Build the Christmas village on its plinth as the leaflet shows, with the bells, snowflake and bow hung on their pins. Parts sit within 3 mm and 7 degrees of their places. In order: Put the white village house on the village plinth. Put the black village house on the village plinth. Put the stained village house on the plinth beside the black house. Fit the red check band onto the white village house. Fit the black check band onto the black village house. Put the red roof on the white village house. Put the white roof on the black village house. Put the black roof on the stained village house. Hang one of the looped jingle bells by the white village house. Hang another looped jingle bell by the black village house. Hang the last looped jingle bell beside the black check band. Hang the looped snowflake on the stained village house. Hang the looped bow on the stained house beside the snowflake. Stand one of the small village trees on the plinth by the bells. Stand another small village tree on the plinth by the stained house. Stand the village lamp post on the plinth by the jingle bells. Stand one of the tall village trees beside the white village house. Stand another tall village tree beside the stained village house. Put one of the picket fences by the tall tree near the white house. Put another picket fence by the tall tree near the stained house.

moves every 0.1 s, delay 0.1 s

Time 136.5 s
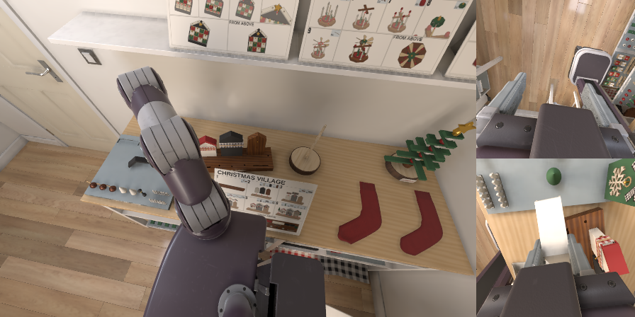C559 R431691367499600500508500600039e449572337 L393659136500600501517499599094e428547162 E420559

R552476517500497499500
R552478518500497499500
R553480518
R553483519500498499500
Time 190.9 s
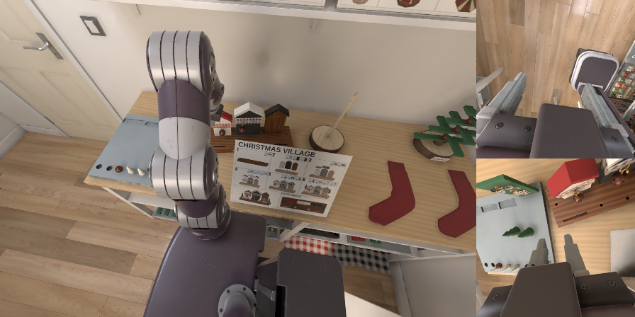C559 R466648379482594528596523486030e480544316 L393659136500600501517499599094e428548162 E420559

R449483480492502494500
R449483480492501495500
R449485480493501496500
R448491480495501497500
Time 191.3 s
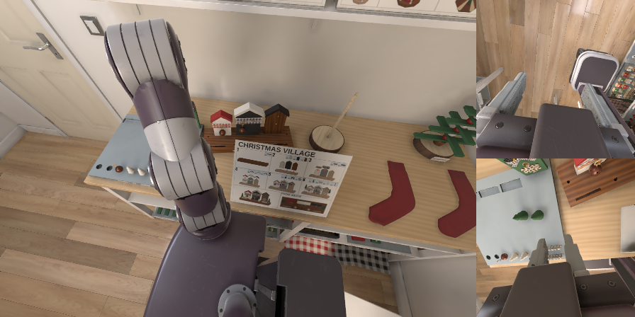C559 R445641371491598519598512482030e470539312 L393659136500600501517499599094e428548162 E420559

R447497481496501498500
R447506483498501500500
R447514484501501501500
R450522486504501502500
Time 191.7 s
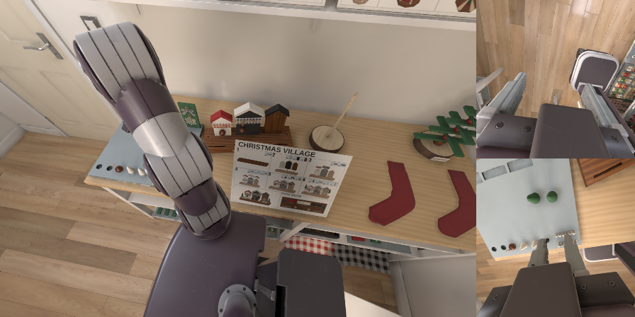C559 R424642364495599516598508480030e460540311 L393659136500600501517499599094e428548162 E420559

R452527487507501503500
R454531488508500503500
R454532488508500503500
R455533489508500504500
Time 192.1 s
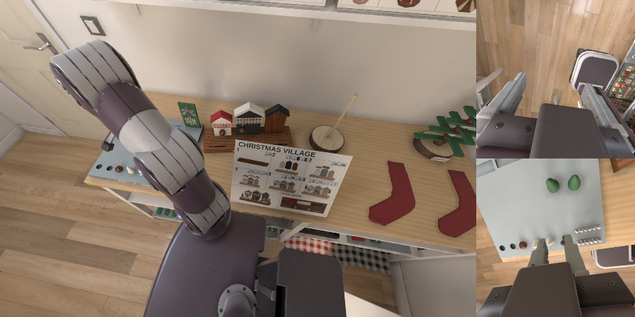C559 R404653358494597525597512480030e447547312 L393659136500600501517499599094e428548162 E420559

R455533489509500504500
R456533488509500503500
R456533488509501503500
R456532489509501503500
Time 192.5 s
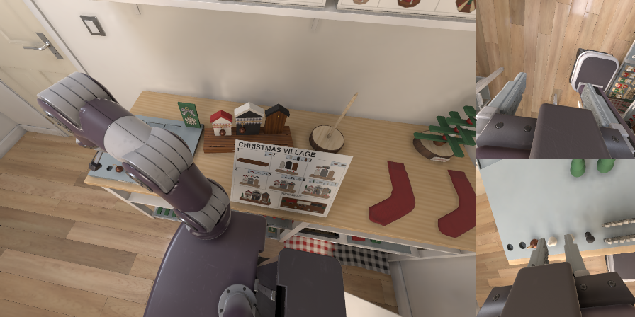C559 R386668354491593537597517481030e433559311 L393659136500600501517499599094e428548162 E420559

R455532490510500503500
R456531490510500503500
R460529490509500502500
R468524491507500502500
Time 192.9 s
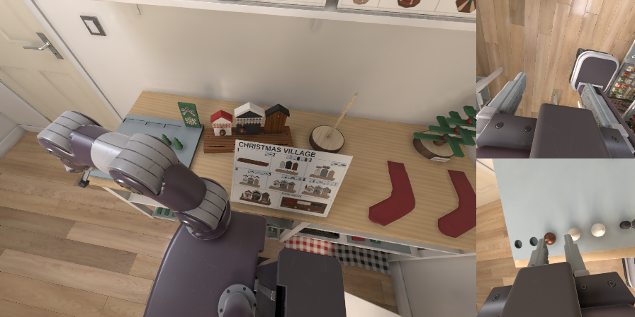C559 R368681349489587548596522482030e420577306 L393659136500600501517499599094e429548162 E420559

R476517493506500502500
R487509497
R496503499
hold
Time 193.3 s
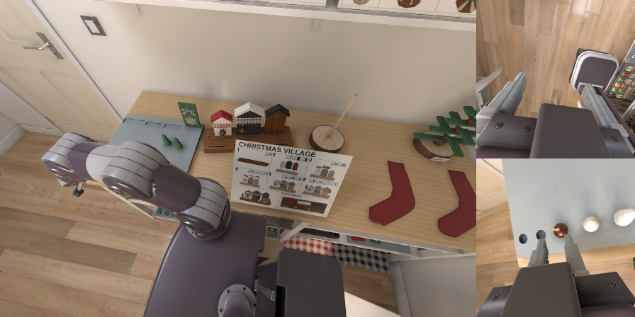C559 R360688347489583554596524484030e413589302 L393659136500600501517499599094e429548162 E420559

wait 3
R501499501
hold
R501499501
hold
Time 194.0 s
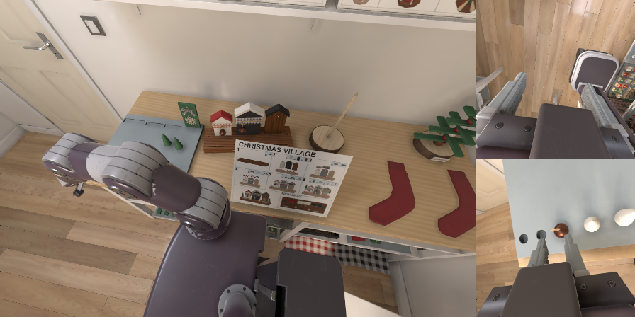C559 R359687347488583554596524484030e413589302 L393659136500600501517499599094e429548162 E420559

hold
R501505504
R501510508499500499500
R501512509
R500511508
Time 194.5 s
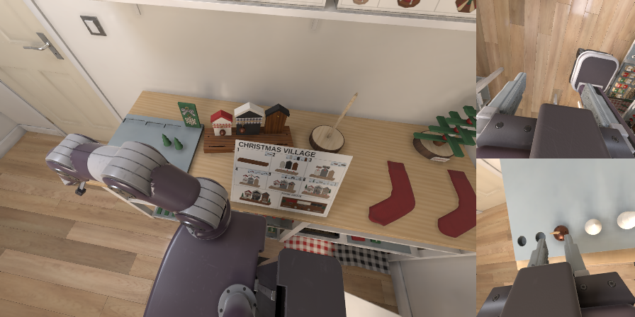C559 R359690349489584554596523484030e413591304 L393659136500600501517499599094e428548162 E420559

R499509507
R500507506
R501504503
hold
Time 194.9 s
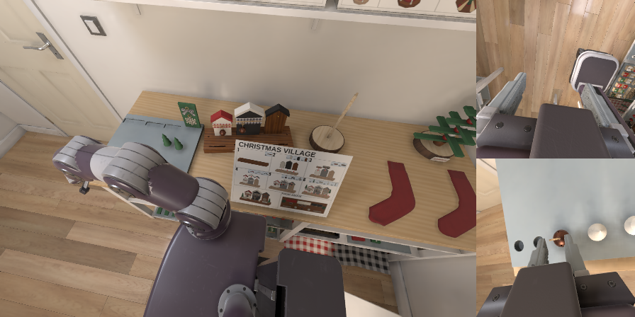C559 R359694352489584553596523484030e412596305 L393659136500600501517499599094e429548162 E420559

hold
R501499501500500500485
hold
hold
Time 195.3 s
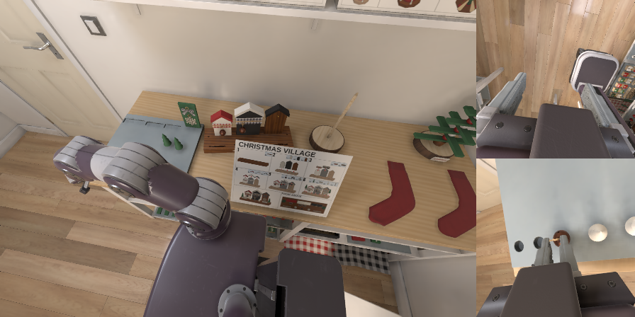C559 R359694352489584553596523484017e412596306 L393659136500600501517499599094e429548162 E420559

hold
R501499500500500500497
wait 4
R502499499
hold
hold
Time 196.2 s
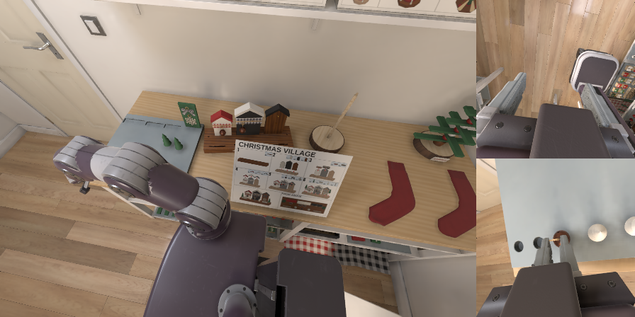C559 R359694352489584553596523484017e412596306 L393659136500600501517499599094e429548162 E420559

hold
R501491501
R503482501500499500500
R510475504498498500500
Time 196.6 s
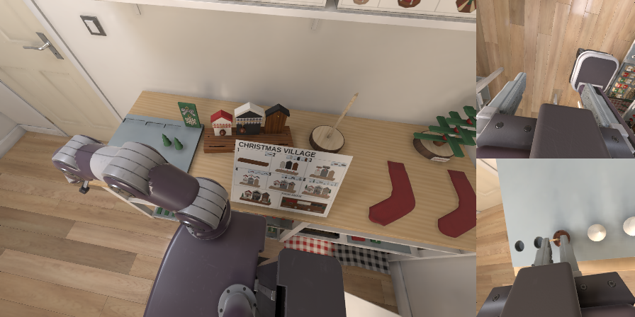C559 R359692352489584553596523484017e412595305 L393659136500600501517499599094e429548162 E420559

R521474507495497499500
R529469510493497499500
R535465512492496499500
R538462513491496499500
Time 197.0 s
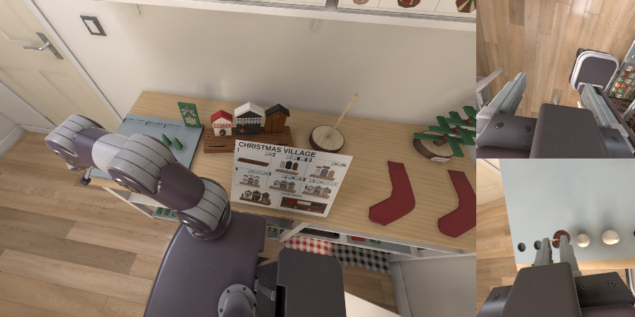C559 R368681355487587547597521487017e418582308 L393659136500600501517499599094e429548162 E420559

R539462513491495498500
R539462513492495498500
R539462513492496498500
R540462513492496498500
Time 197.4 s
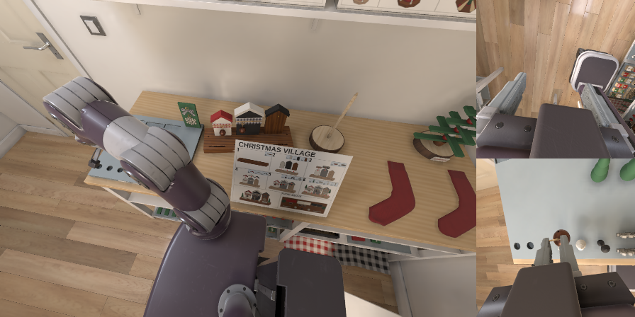C559 R383665360485592536598519491017e431563313 L393659136500600501517499599094e428548162 E420559

R541463513493496497500
R544467513494496497500
R547471511494497498500
R550476510496498498500
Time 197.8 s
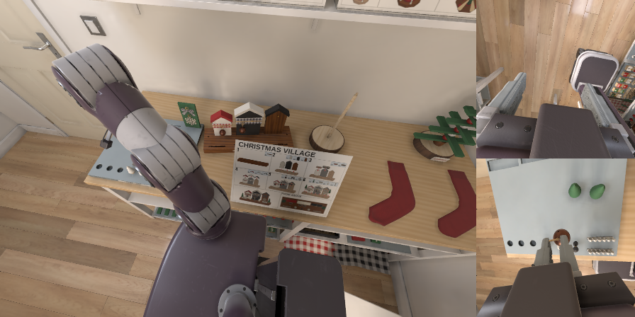C559 R400651365486596526599515496017e444550315 L393659136500600501517499599094e428548162 E420559

R553482509497498498500
R556489508
R557494506
R557497505
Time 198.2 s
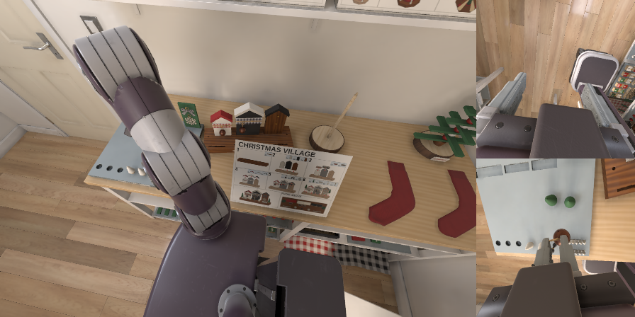C559 R422645369486597522599514497017e458543313 L393659136500600501517499599094e428548162 E420559

R557500505
R557501505501501499500
R558502505
R558502506501501499500
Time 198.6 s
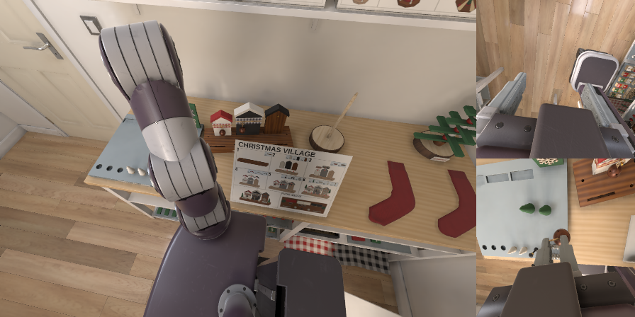C559 R444644371486596523599515497017e468540311 L393659136500600501517499599094e428548162 E420559

R557504507501501500500
R556506510502500500500
R556508512503500500500
R555510514504500500500
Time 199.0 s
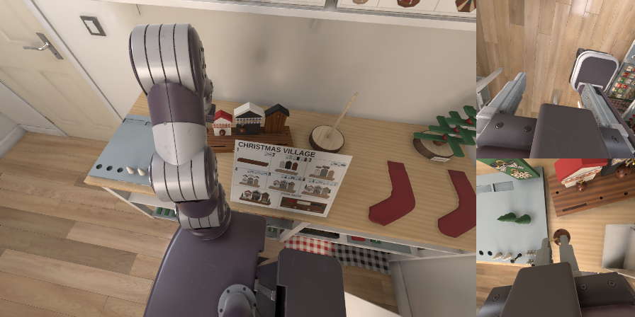C559 R467646374485596525599516497017e477540312 L393659136500600501517499599094e428548162 E420559

R554512516504500500500
R552514519504500501500
R551515521504500501500
R551516521505500501500
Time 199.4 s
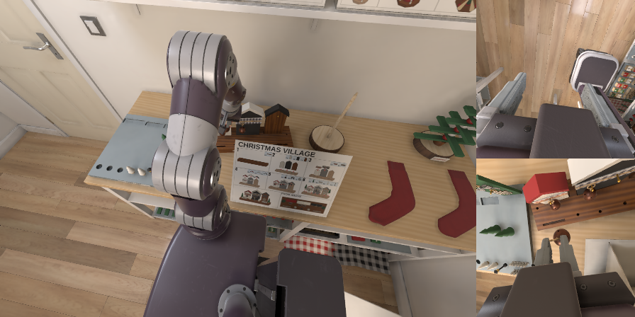C559 R488652381482594529598519499017e487545318 L393659136500600501517499599094e428548162 E420559

R550516521505500502500
R549516521505500502500e531521520 Le500501500
R546516520505500502500
R536518518504500501500
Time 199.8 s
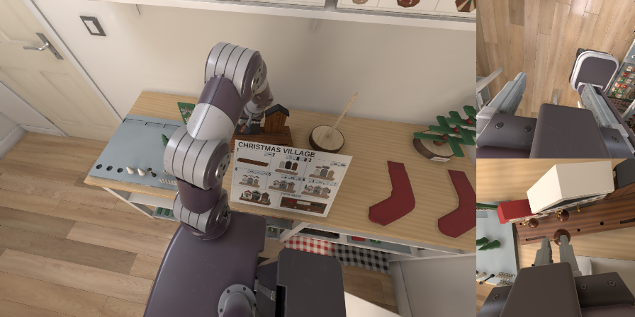C559 R508659390478591535597523500017e499554326 L393659136500600501517499599094e428548162 E420559

R523521515503500500500
R510523511
R501522508
R498514504
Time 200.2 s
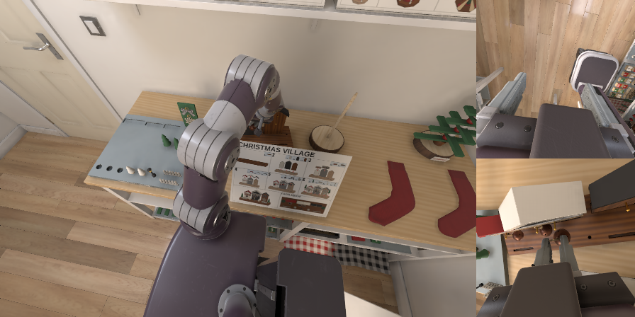C559 R516668395477590537597524501017e507563332 L393659136500600501517499599094e428548162 E420559

R499505501
hold
R500499500
hold
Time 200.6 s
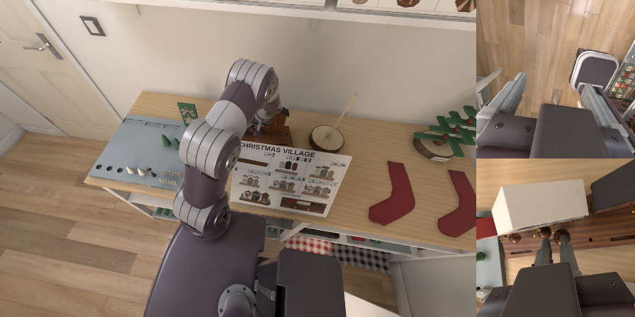C559 R516670396478590538597524501017e507566334 L393659136500600501517499599094e428548162 E420559

hold
hold
R499499500
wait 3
R499501502500501501500
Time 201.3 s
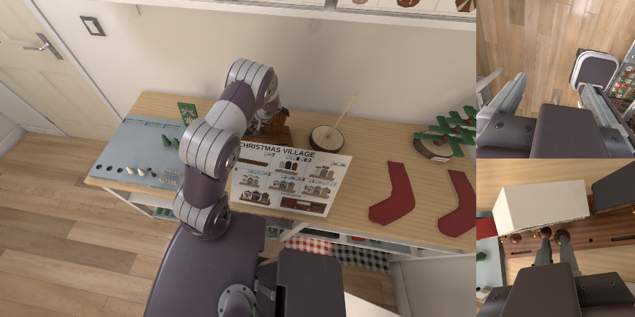C559 R515670396478590538597524501017e507566334 L393659136500600501517499599094e428548162 E420559

R499502505499501501500
R499503507
R499502506
R499502505
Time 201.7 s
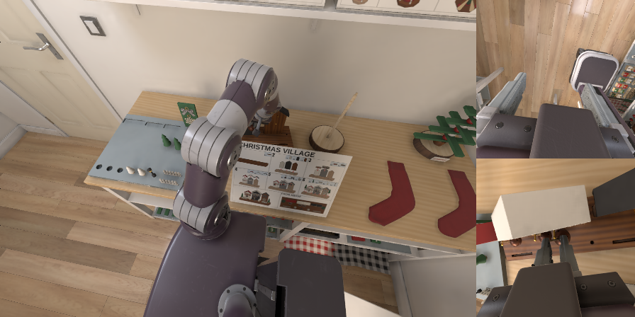C559 R515672398477590537597525500017e507567335 L393659136500600501517499599094e428548162 E420559

R499502503
R499503502
R500503501
hold
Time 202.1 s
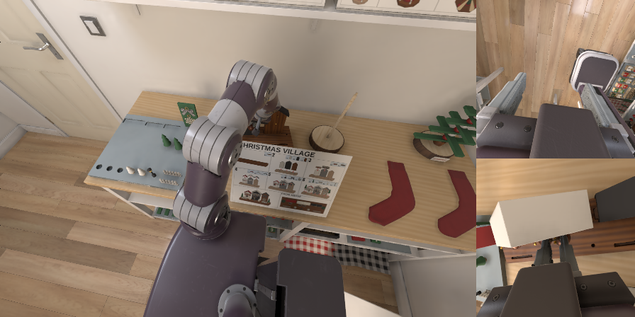C559 R515673400477590537597525500017e507569337 L393659136500600501517499599094e428548162 E420559

R500500499
hold
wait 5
R499499498
hold
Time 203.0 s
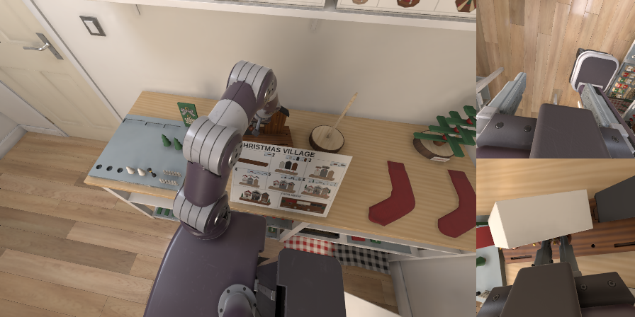C559 R515673400477590537597524500017e507569337 L393659136500600501517499599094e428548162 E420559

R500499499
hold
R500500500500500500508
hold
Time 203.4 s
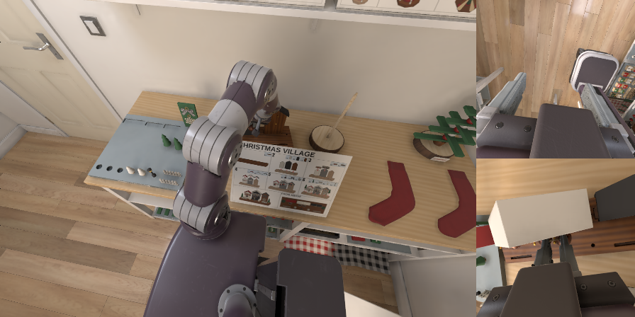C559 R515673399477590537597524500017e507569337 L393659136500600501517499599094e428548162 E420559

hold
hold
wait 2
R500493493
R499487488
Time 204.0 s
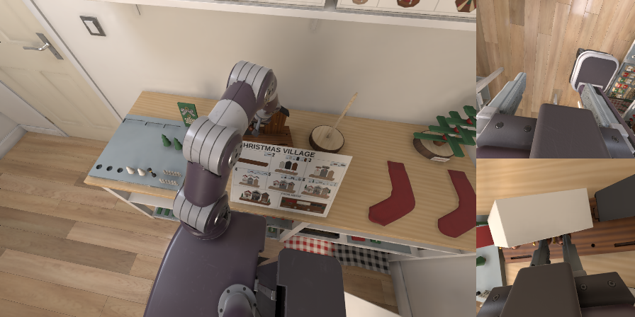C559 R515673399477590537597525500025e507569337 L393659136500600501517499599094e428548162 E420559

R497481488499500499500
R493477491498500498500
R485470496496501497500
R476466499494501495500
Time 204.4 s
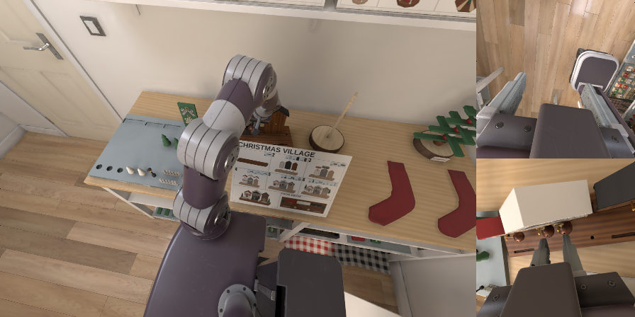C559 R514666395479591536597523500025e505562332 L393659136500600501517499599094e428548162 E420559

R467465501493502494500
R460468502494502494540
R454474504497503495540
R450481505499503496538
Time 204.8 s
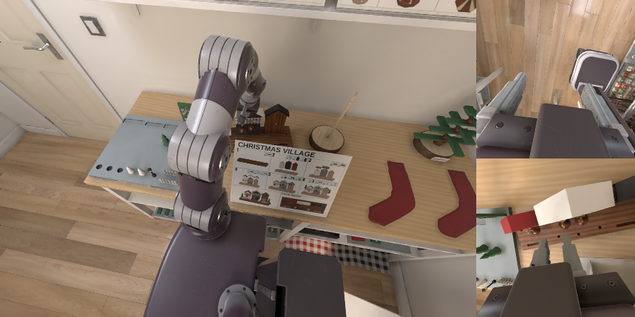C559 R502653395487595529599515496033e494551329 L393659136500600501517499599094e428548162 E420559

R448489506501503497500
R447494507503502498500
R446497507504502498500
R446499507504503498500
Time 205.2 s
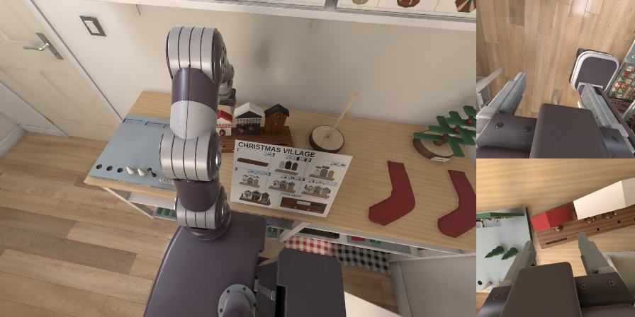C559 R481648398494595531599509491071e482547327 L393659136500600501517499599094e428548162 E420559

R446500507504503497500
R446501507505503497500
R448506508505503497500
R451514509504503497500
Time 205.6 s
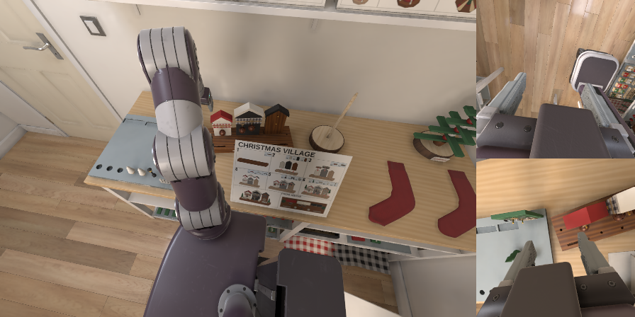C559 R459648400500593536599505487071e470548328 L393659136500600501517499599094e428548162 E420559

R458526510503502497500
R466536511503501497500
R477545512
R487550511502501500500
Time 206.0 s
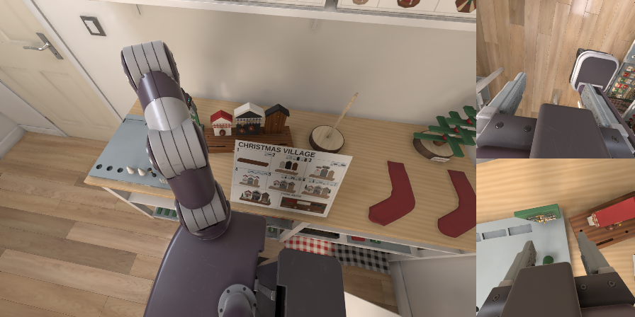C559 R441658404506591541599500484071e458558333 L393659136500600501517499599094e428548162 E420559

R494550510
R498547509
R500538507
R501528505
